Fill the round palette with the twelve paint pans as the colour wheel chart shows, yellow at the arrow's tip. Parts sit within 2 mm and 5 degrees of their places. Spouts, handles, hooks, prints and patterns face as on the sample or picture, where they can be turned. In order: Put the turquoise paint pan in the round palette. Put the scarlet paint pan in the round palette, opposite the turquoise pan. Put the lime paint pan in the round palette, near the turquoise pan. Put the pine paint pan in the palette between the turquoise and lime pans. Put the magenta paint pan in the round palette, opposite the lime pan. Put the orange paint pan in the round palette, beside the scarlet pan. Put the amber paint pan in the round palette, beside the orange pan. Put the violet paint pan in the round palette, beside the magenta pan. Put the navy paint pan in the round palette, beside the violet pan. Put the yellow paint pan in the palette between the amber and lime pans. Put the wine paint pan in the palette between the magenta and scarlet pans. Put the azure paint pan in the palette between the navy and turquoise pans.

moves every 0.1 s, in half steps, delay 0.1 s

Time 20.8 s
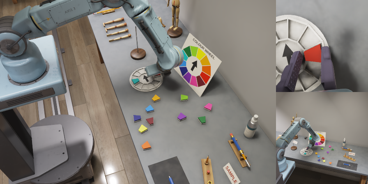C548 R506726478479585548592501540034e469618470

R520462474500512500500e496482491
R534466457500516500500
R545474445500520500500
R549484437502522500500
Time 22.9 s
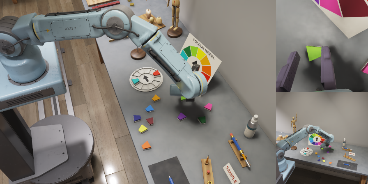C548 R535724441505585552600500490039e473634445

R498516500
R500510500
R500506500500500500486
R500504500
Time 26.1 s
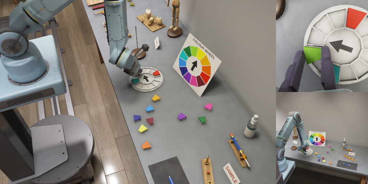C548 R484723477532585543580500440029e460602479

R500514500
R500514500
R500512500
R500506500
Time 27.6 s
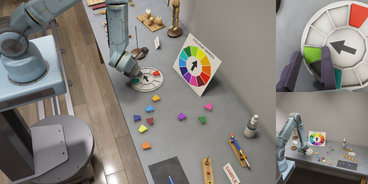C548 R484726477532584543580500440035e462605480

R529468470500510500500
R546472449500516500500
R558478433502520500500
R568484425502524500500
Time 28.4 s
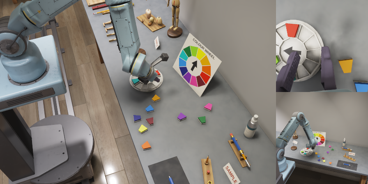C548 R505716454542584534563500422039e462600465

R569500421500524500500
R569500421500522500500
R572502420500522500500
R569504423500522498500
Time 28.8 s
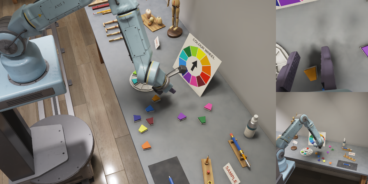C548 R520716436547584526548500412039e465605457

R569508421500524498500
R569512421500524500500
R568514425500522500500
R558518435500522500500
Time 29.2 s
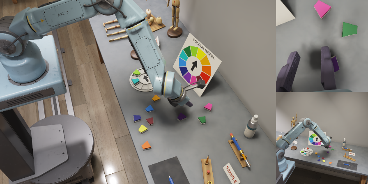C548 R535717419551584518532501405039e469615449

R547522447500522500500
R530522466500520498500
R517522479500516498500
hold
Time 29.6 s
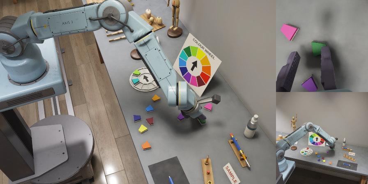C548 R546722407553584510517501401039e472627445

R502504498498502500500
hold
R500502502
hold
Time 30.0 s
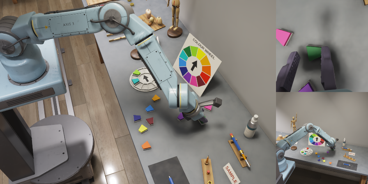C548 R547723406554584507513500401039e472629445

hold
R500510500
R500520500
R500524500
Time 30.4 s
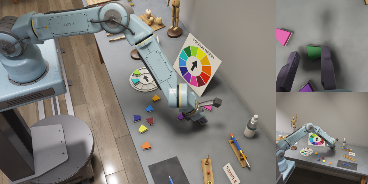C548 R546724406554584507513500401039e473629445

R500518500
R498510500
R500506500500500500486
R500504500
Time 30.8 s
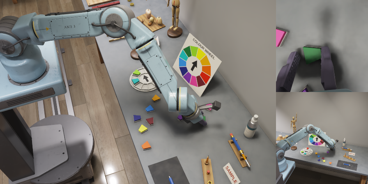C548 R546728406554584508514500401039e473632444

R500504500
hold
hold
hold
R500502500500500500495
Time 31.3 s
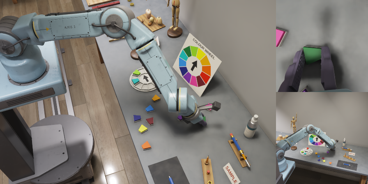C548 R546729407554584508514500401029e473632444

hold
hold
R500488500
R498476502500498500500
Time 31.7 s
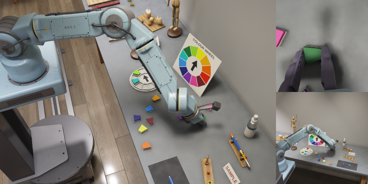C548 R546728407554584508514500401029e473632444

R489464514500490500500
R475462527500480500500
R456464548500472500500
R440470564500466500500
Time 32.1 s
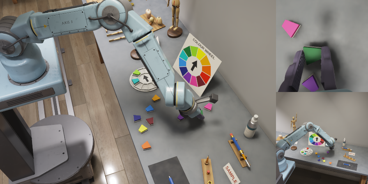C548 R542721411553584513524500403029e472625445

R432476575500462500500e483440521
R430482574500462500500
R427488576500462500500
R427492576500460502500
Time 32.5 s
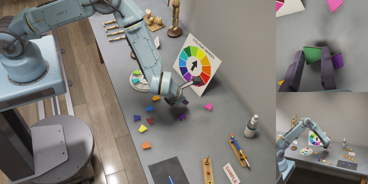C548 R528716426548584527549500413029e468612449

R429494576500460502500
R427496576502462500500
R425498577502462500500
R428502574500462500500
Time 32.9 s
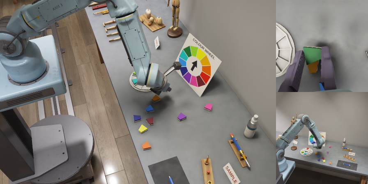C548 R512715443538584539572500431029e464603452

R428504574500462500500
R425506575500462502500
R426508573500462502500
R428514572500462500500
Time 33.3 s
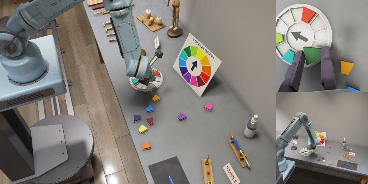C548 R496716459525584548589500454029e461598456

R437518562500462500500
R448520550500464500500
R464522533500468502500
R480522518500476502500
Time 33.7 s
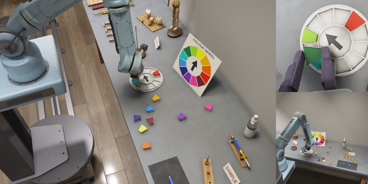C548 R484720472511584553598500480029e461598461

R492514506500488500500
hold
R500500500
R500500500500500500500
hold
R500508500500498502500
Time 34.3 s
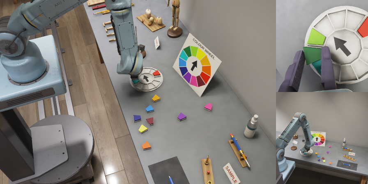C548 R482722473506584554599500488029e463601462

R500516500
R502518500
R502514498
R500514500
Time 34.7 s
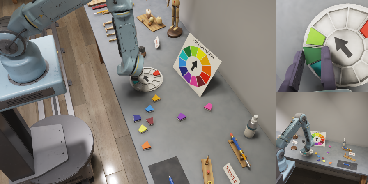C548 R482725473505584554599501489029e464603462

R498512500
R500510500
hold
hold
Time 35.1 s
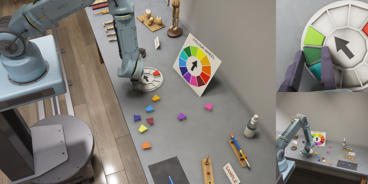C548 R482727473505584554599501489029e465605461

R500502500500500500510
R500502500500500500506
hold
hold
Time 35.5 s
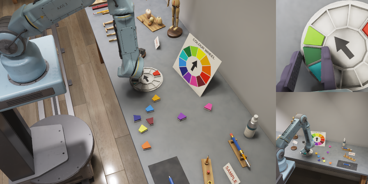C548 R482727473505584554599501489036e465605461

hold
hold
R502488500
R506476499500500502504
R519468490494494501500
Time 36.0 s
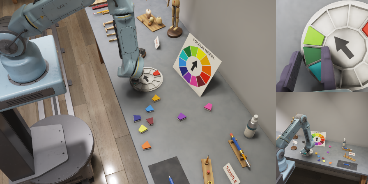C548 R482726473505584554599501489035e465605461

R531468480488486499500
R550472470484478500500
R559482464481474502500
R566488462480472499500
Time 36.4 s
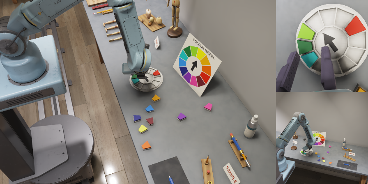C548 R489720469500588548600501499039e462600464

R569490460478472497500
R569494460479472495500
R569496460479472495500
R569498458479472493500
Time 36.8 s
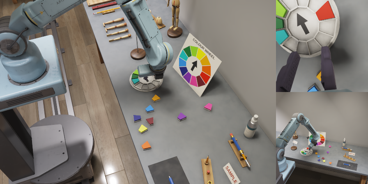C548 R504717460492594532598501520039e464605469

R571500459479472491500
R570500461479474491500
R571502459480472489500
R571502459482472488500
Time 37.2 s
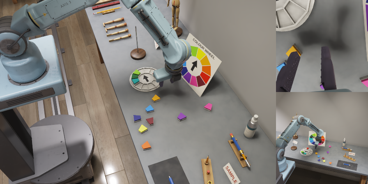C548 R519717451492599515592501540039e467613470

R571504459482474488500
R573506459480474487500
R573508459483472486500
R571510459485472484500
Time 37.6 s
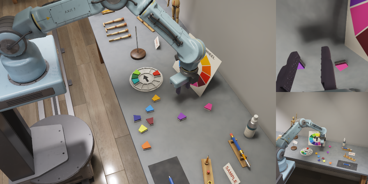C548 R535717442499600500582501558039e471623468

R571512459485472484500
R568516462486472482500
R560520469486474482500
R542524477489478485500
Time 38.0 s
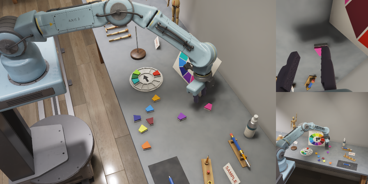C548 R550720433511599490567500574039e474635461

R525524487492482488500
R510514492496490491500
hold
hold
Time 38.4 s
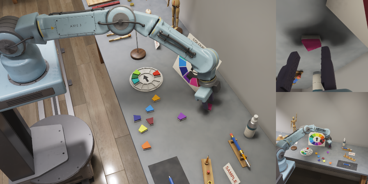C548 R556724430521597485557500582039e475641459

hold
R502510498
R505518497
R503520497
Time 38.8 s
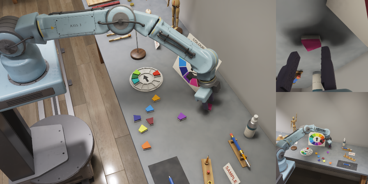C548 R556725430521597485557500582039e475641459

R500514498
R500510500
R502508500500500500486
hold
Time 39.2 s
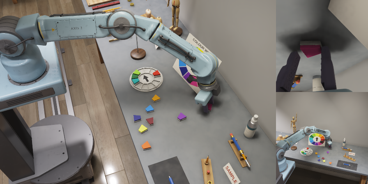C548 R557728429521597485557500582039e475644458

R500504500
hold
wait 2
R498502500500500500495
hold
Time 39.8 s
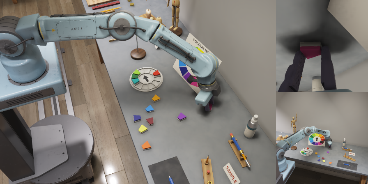C548 R557729429521597485557500582029e475645458

hold
R500502500
R500496500
R500484500
R495468505500494500500
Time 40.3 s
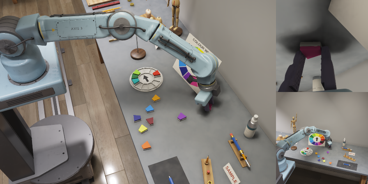C548 R557728429521597485557500582029e475645458

R483458513500486500500
R469460520500478500500
R459468526500470500500e485418519
R455478529500466500500e485426513
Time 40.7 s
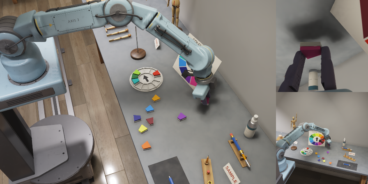C548 R552720432523597488546500589029e474632460

R452484530500464500500
R452488532500464500500
R452490532500464500500
R452492530500464500500
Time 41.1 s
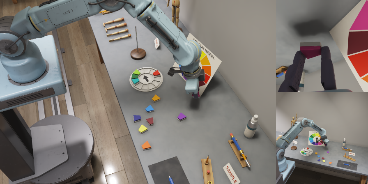C548 R542717439526597495520500598029e470617461

R450492530500464500500
R450494532500464500500
R452496530500464500500
R452498530500464500500
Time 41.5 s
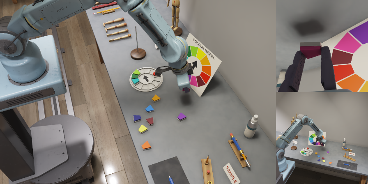C548 R531716446526597502493500600029e465606457

R450498530500464500500
R450500532500464500500
R448502531500464502500
R448504531500464502500
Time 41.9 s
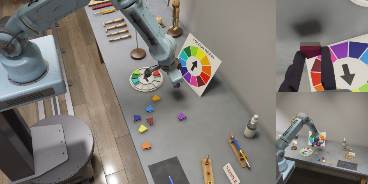C548 R520715453525597508466501594029e462599451

R450506530500464500500
R450506530502464500500
R450508530502466500500
R452514530500466500500
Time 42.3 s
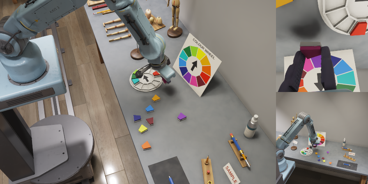C548 R509717460521597515442500581029e460596446

R452518530500464500500
R460522524500468500500
R474524515500474500500
R486518507500482500500
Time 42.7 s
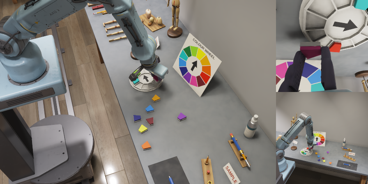C548 R500721466517597519423500564029e460597443

R496508501
hold
hold
hold
R500508502500498502500
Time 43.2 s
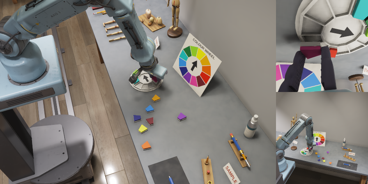C548 R499723466516597520420500560029e461599442

R502516502
R502518502500498502500
R500514500
R498514500
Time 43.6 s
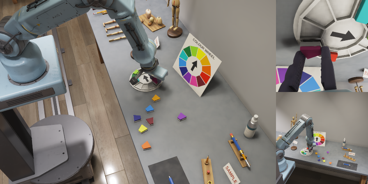C548 R499725467514597520419499559029e462601442

R500512500
R500512500
hold
hold
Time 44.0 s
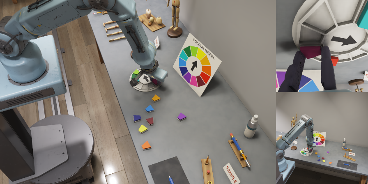C548 R499727467514597520419499559029e463603442

R500502500500500500510
R500502500500500500505
hold
hold
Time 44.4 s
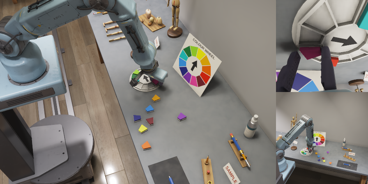C548 R499728467514597520419499559035e463603442

hold
hold
R500486502
R498474500500500500505
R494466482495492503500
